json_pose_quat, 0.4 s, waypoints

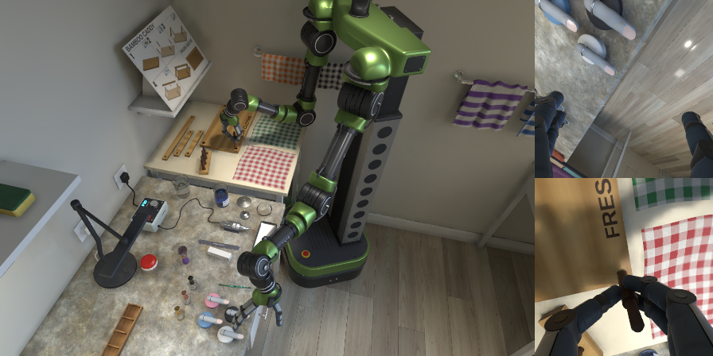R 465 -209 87, -11 7 -99, -84 52 13, 2, tips 0 -9 144, 12 8 146, -12 11 147. L 532 686 73, 33 34 -88, -94 6 -33, 126, tips 0 75 145, 12 -74 147, -12 -74 147. Base. Camera 603 1122 1219, -15 -67 -73, -98 22 0
{"right": {"position": [0.465, -0.209, 0.087], "rotation": [0.031, 0.485, -0.872, -0.056], "gripper": 0.002, "thumb": [0.000, -0.009, 0.144], "index": [0.012, 0.008, 0.146], "middle": [-0.012, 0.011, 0.147]}, "left": {"position": [0.532, 0.686, 0.073], "rotation": [0.247, -0.685, 0.686, 0.004], "gripper": 0.126, "thumb": [0.000, 0.075, 0.145], "index": [0.012, -0.074, 0.147], "middle": [-0.012, -0.074, 0.147]}, "base": [0.000, 0.000, 0.000]}

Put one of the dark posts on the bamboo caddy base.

{"right": {"position": [0.466, -0.209, 0.078], "gripper": 0.000, "thumb": [0.000, 0.014, 0.131], "index": [0.012, -0.012, 0.135], "middle": [-0.012, -0.015, 0.133]}}
